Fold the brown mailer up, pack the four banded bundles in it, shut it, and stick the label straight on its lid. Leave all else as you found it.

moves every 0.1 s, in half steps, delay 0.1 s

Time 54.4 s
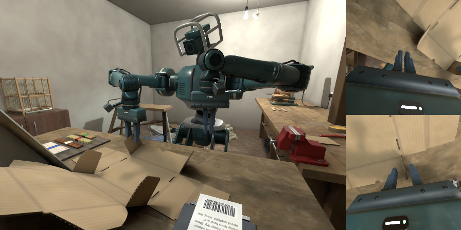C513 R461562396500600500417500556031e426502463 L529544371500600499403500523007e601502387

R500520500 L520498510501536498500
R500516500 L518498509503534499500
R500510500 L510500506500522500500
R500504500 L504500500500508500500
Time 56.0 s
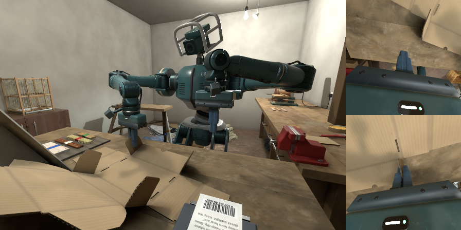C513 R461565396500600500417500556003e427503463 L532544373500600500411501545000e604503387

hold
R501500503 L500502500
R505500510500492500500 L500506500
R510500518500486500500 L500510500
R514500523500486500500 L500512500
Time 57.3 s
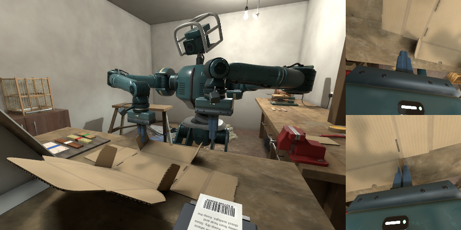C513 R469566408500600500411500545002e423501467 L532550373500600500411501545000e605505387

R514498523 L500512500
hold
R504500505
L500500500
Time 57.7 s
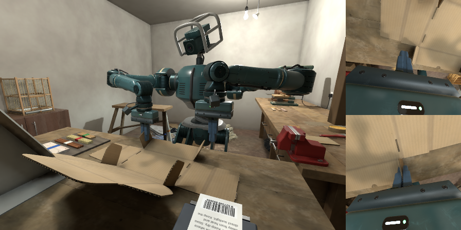C513 R471565411500600500411500545002e422501468 L532552373501600500411501545000e605505387

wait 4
R499500502
hold
hold
hold
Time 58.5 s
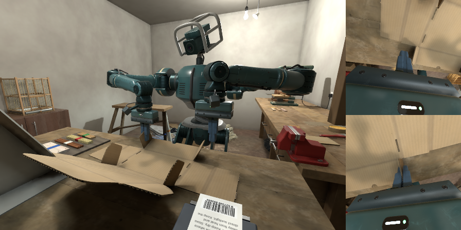C513 R471565411500600500411500545002e422501468 L532552373501600500411501545000e605505387

L498520508500502500500
L492538516
L490550520500502500500
L486544520500504500500
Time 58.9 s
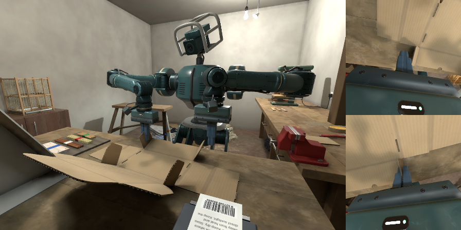C513 R471565411500600500411500545002e422501468 L531558375501600500411501546000e604508387

L473526521501502503500
L458506524
L448496525501500505500
L447496526505500508500
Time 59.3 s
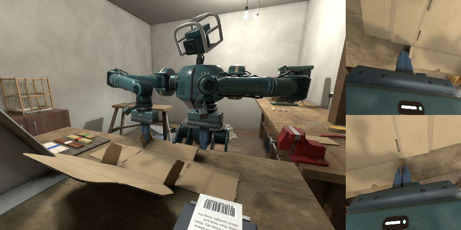C513 R471565411500600500411500545002e422501468 L523561380499600500412499547000e598510386

L451504527505500510500
L455514529507500511500
L462526533505500510500
L469536533505500508500
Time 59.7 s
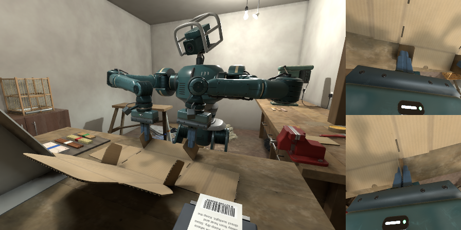C513 R471566411500600500411500545002e422501468 L514564386492600504412490546000e593513386

L484540527
L496540519
L503526511
hold
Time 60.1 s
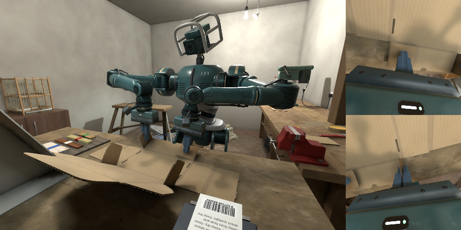C513 R471566411500600500411500545002e422501468 L512570390490599505412488546000e592517386

hold
R500498500500500500515 L504504500
R502498501500502500508 L509482489499500497500
R501498503500502500515 L514456473496500495500
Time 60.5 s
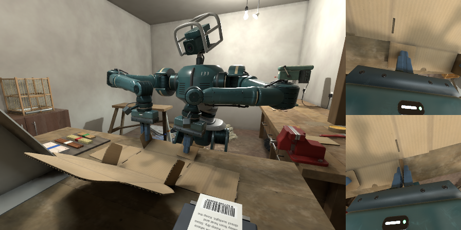C513 R471565411500600499411500545011e422501469 L513570389490599505412489546000e593516386

R501498503 L518440462492500493500
R501498503501502498514 L525440459488500493500
L531444460486500492500
R501492503500502500504 L530450457485500493500
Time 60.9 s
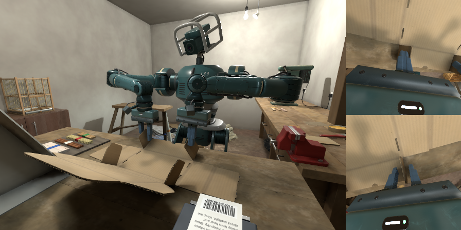C513 R471565412501600500411501546030e422501469 L517558381495600498412497547000e595509386

R501458503 L514468445485500498500
R500422496499500502510 L494486431487500502500
R505416473495500504500 L484498425488500504500e487490499
R511436446490500505515 L481500426489500507500
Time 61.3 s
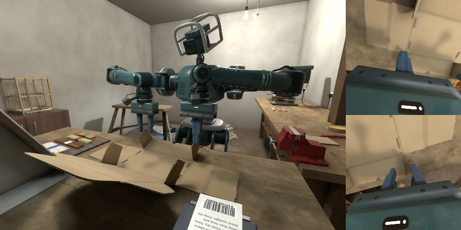C513 R471553410499600498412500547043e423495469 L518553368495599489412501547000e594506386

R518472422483500509500 L482500424489500507500
R520504412479500511518 L482500424489500507500
R516542426482500510500 L479508429488500504500
R511570446483500509513 L477514437488500504500
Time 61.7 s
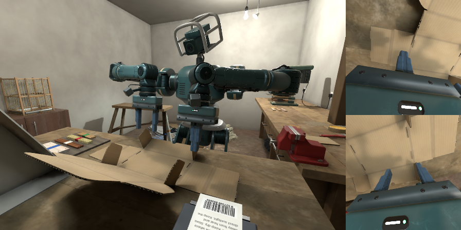C513 R475552394493599486412500547070e431495460 L514554353490598481412500547000e591506385

R508588467487500506500e515536479 L478522454491500504500
R505592480490500505500e512534484 L482524471493500503500
R503576490493500503500 L488524486496500502500
R502554497 L489518491
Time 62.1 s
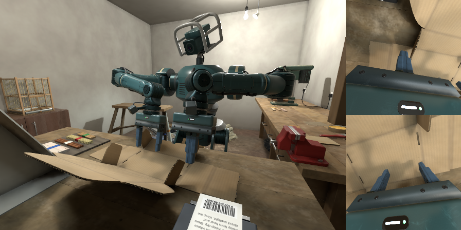C513 R476569389489597480412500547079e434502456 L510558346489597477412501547000e587508385

R500534500 L491514492498500503500
R502528501498500499504 L491514492
R500516500
hold
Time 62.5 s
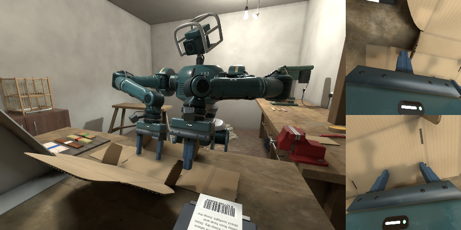C513 R476573389489597478412501547083e433504456 L509561345487596476412500547000e585510385

R501512503502500501497
hold
hold
R499512502
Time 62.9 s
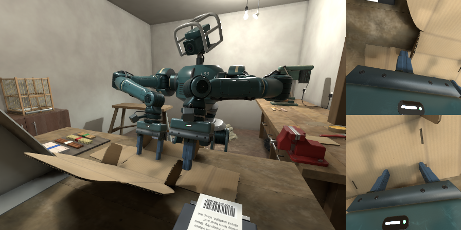C513 R476573389489597478412501547080e434504456 L509561345487596476412500547000e585510385

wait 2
L478500513501500503500
L454500526503498507500
L440508527505498510500
L441516516507500511500
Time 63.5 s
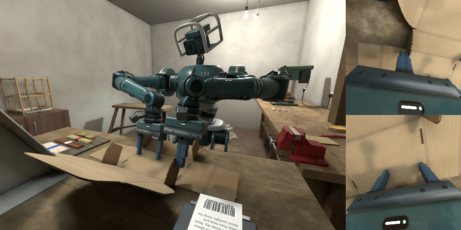C513 R476573389489597478412501547080e434504456 L501561349483596477411495546000e581511386

L443528506507500511500
L447534499504500509500
L465532493501500505500
L483526490
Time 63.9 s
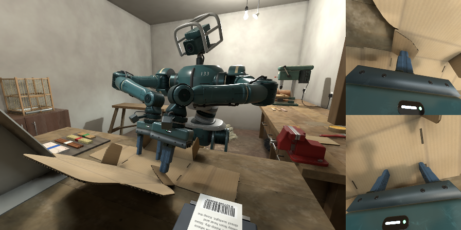C513 R476573389489597478412501547080e434504456 L491567349477595480412489546000e573514387

L491524488
L493522489
L495514492
hold
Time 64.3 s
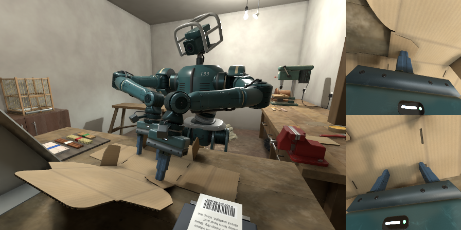C513 R476573389489597478412501547080e434504456 L490571347477595480412488546000e571516387

hold
L502500501
L517480510499500497500
L536456517499500495500
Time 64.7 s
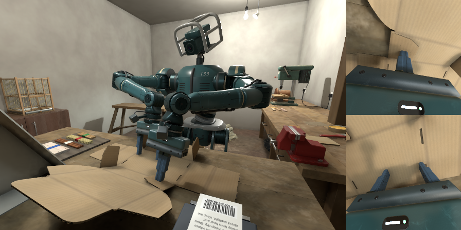C513 R476573389489597478412501547080e434504456 L491569348478595480412489546000e573515387

L550442518498500492500
L554442516498500487500
L557446511499500486500
R499510502 L557452506499498486514
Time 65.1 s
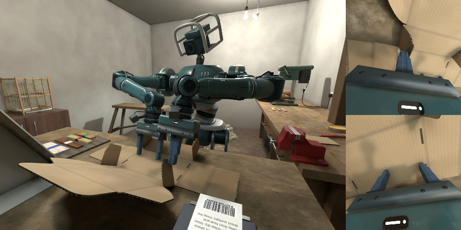C513 R476573389489597478412501547080e434504456 L502558351485596478411496546000e581509386

R501502503 L535466500502484492509
R502492501502498501505 L509480493504470500518
R503482499 L496488491507462504500
R504476498 L496488491506462506519
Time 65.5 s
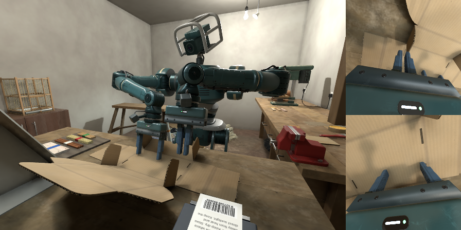C513 R477572389489597479411500546085e434503456 L506552351490597479405497530017e582506385

R505482499 L495488492506462506500
R507490497500500500503 L493490491506462506510
R505494496 L495490490506462506500
R504496498500500500503 L496490491506462506508
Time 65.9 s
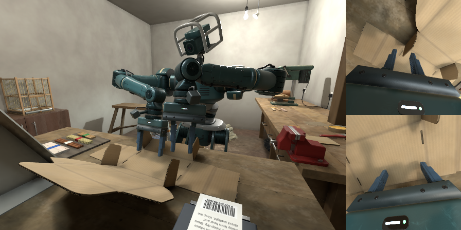C513 R478569388489597478411500546088e435502455 L505550349492598481400492502036e579505386

R504498498 L495490492506462506500
R505500499500500500504 L495492492506462506509
R504502498 L495492492506462506500
R504502498500500500503 L495492492506462506508
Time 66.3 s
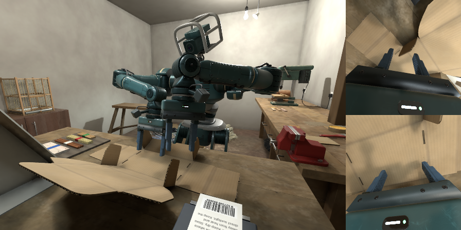C513 R479569388489597478411500546095e435502455 L504548347493598483404489475053e576504386

R504502498 L494492494506462506500
R505500499500500500503 L494494494506462506507
R505500499 L493496496506462506500
R505500496500500500503 L493496496504462505506
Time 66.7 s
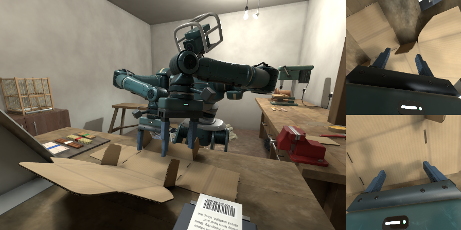C513 R480569387489597478411500546101e436502454 L503547346493599485415486449068e573504387

R504502498 L493498496505462503500
R504502498500500500503 L492500498507462504506
R504502498 L493504500507460504500
R504502498500500500503 L493510500505462503504
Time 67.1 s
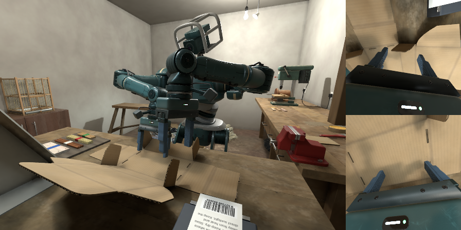C513 R481569387489597478411500546107e437502453 L501547346494599488433487427080e570504387

R505502499 L493526500505466503500
R504500498 L496540500505472503500
R504500498 L498532499503484502500
L498512499
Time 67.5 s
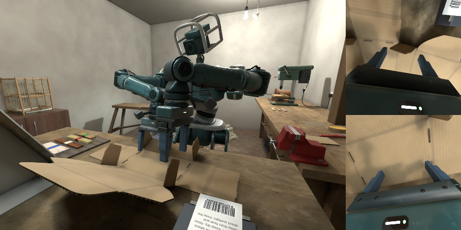C513 R481570386489597479411500546110e437503453 L500553346494599490449489414084e568507388

hold
hold
R500516500 L499516502500498500504
R499530502 L500532504497494501508
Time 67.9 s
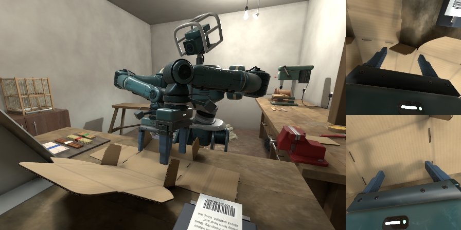C513 R482570386489597478411500546110e438503453 L500554346494599490450489414086e568507388

R501538503 L500542504497492501500
R502534501 L501538503497494501500
R501530503 L504530509500496500500
L508522514
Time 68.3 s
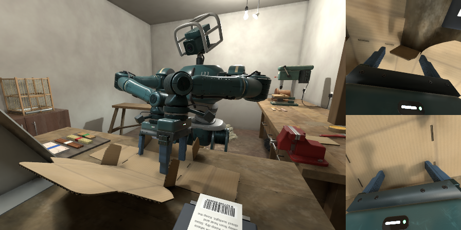C513 R482573386489597477411501546109e437505453 L500561347495599488454487412092e570511387

L510504518505500499500
L513494524510500495500
L516492528514500492500
L516494531514500492500
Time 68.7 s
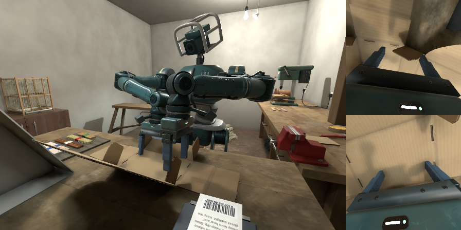C513 R482573386489597477411501546109e437505453 L503559352496600491454490412092e573510387

L516494531517500491500
L516496531518500490500
L516498531518500490500
L518502532520500491500
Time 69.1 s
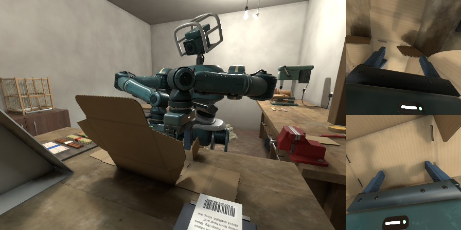C513 R482573386489597477411501546109e437505453 L506556358501600500454501411092e574509386

L518504532522500490500
L516506531524500487505
L516506528531502484500
R501526503504500500487 L515510525534502483500e468498507
